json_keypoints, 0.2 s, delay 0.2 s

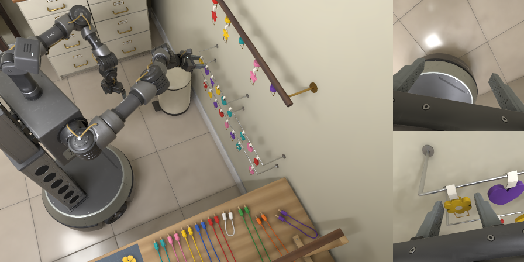R 820 -161 789, 82 -33 -47, -38 -93 0, 52. L 420 131 577, 0 0 -100, 39 -92 0, 110. Base. Camera -29 -882 2085, 36 30 -88, 70 -71 4
{"right": {"points": [721.5, -120.7, 844.9, 833.2, -127.2, 788.5, 806.0, -194.2, 788.7]}, "left": {"points": [420.0, 130.9, 696.7, 445.2, 71.1, 576.7, 394.5, 190.8, 576.8]}, "base": [0.0, 0.0, 0.000]}

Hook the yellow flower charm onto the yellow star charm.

{"right": {"points": [721.2, -120.9, 844.3, 830.5, -133.6, 788.3, 808.7, -187.5, 788.0]}, "left": {"points": [420.0, 130.9, 697.0, 445.2, 71.1, 576.9, 394.5, 190.8, 577.0]}}
